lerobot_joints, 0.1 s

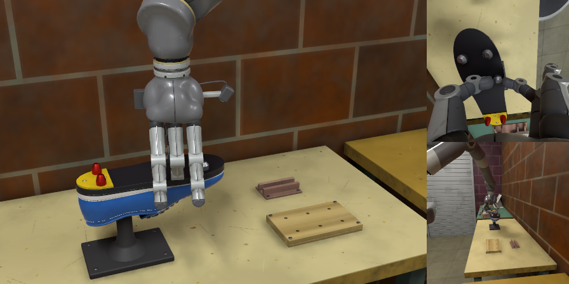R joints 1 47 36 93 -50 60 -114, 602 244 179, 0 0 -100, -83 56 0, 15, tips 0 -21 159, 30 103 173, 0 17 161, -30 105 172. Torso joints 827. Base. Camera -114 767 626, 70 -59 -41, -65 -76 -1
{"j1.pos": 1.1, "j2.pos": 46.8, "j3.pos": 36.0, "j4.pos": 92.7, "j5.pos": -49.5, "j6.pos": 60.4, "j7.pos": -114.4, "grip.pos": 10, "thumb_x.pos": 0.0, "thumb_y.pos": -20.8, "thumb_z.pos": 158.7, "index_x.pos": 30.3, "index_y.pos": 103.4, "index_z.pos": 173.2, "middle_x.pos": 0.0, "middle_y.pos": 17.2, "middle_z.pos": 161.1, "ring_x.pos": -30.3, "ring_y.pos": 104.8, "ring_z.pos": 171.8, "t1.pos": 826.8, "forward.pos": 0.0, "left.pos": 0.0, "turn_left.pos": 0.0}

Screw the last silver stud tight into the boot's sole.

{"j1.pos": 4.3, "j2.pos": 48.6, "j3.pos": 41.0, "j4.pos": 92.8, "j5.pos": -54.9, "j6.pos": 62.4, "j7.pos": -137.7, "grip.pos": 9, "thumb_x.pos": 0.0, "thumb_y.pos": -20.5, "thumb_z.pos": 158.5, "index_x.pos": 30.3, "index_y.pos": 113.4, "index_z.pos": 166.7, "middle_x.pos": 0.0, "middle_y.pos": 18.3, "middle_z.pos": 160.5, "ring_x.pos": -30.3, "ring_y.pos": 117.6, "ring_z.pos": 163.1, "t1.pos": 826.3, "forward.pos": 0.1, "left.pos": 0.0, "turn_left.pos": 0.0}
